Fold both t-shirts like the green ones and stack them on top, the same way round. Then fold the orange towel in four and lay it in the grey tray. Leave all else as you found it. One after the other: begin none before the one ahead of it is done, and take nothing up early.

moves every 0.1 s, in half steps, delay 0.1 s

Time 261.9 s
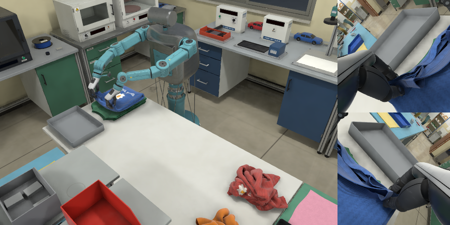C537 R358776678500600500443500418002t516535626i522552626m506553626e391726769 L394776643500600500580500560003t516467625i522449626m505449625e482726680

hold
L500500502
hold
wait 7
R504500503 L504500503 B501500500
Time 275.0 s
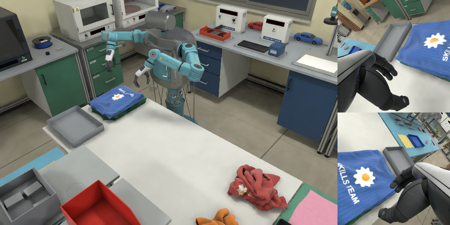C537 R390740714502600504467505406050t515514625i521579625m504580625e368712800 L451740654505600502593495536050t515486624i521421625m504421625e535713639

B497540500
B497544501
B496547501
B496550500
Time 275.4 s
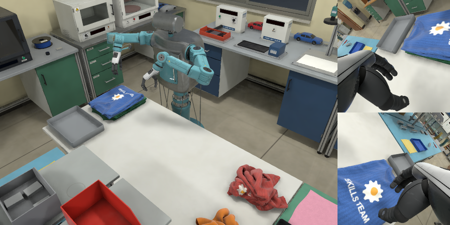C537 R404740702502600504467505406050t515514625i521579625m504580625e381712789 L465740642505600502593495536050t515486624i521421625m504421625e549713628

B496554500
B497557500
B496560500
B496562500
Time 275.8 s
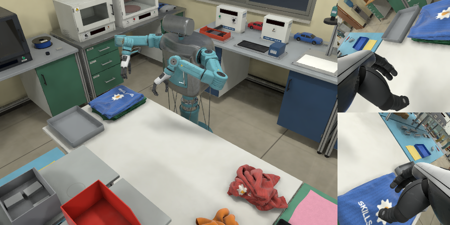C537 R422740686502600504467505406050t515514625i521579625m504580625e399712774 L484740626505600502593495536050t515486624i521421625m504421625e567713612

B495564500
B495566501
B495568501
B495570500
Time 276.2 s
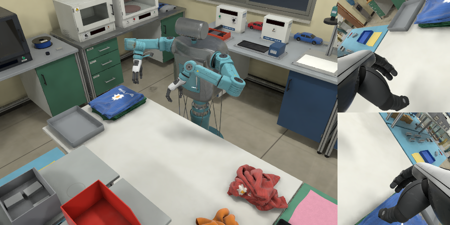C537 R444740667502600504468505406050t515514625i521579625m504580625e421712755 L506740608505600502593495536050t515486624i521421625m504421625e589713594

B495572500
B495573500
B495573500
B495573500
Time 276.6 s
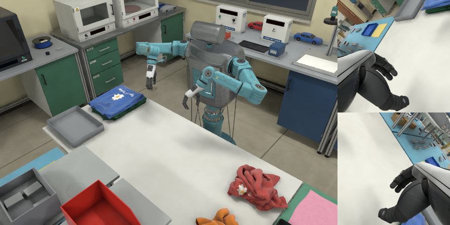C537 R469740647502600504468505406050t515514625i521579625m504580625e445712735 L530740587505600502593495536050t515486624i521421625m504421625e613713574

B495574501
B495574501
B495574500
B495573500
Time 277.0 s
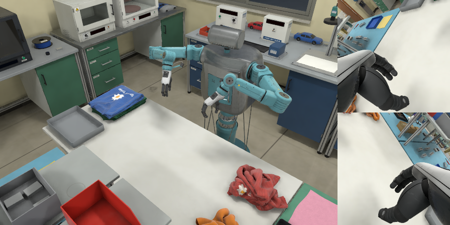C537 R494740625502600504468505405050t515514625i521579625m504580625e470712713 L556740566505600502593495536050t515486624i521421625m504421625e638713553

B495573500
B495572500
B495570500
R500500500 B495568501
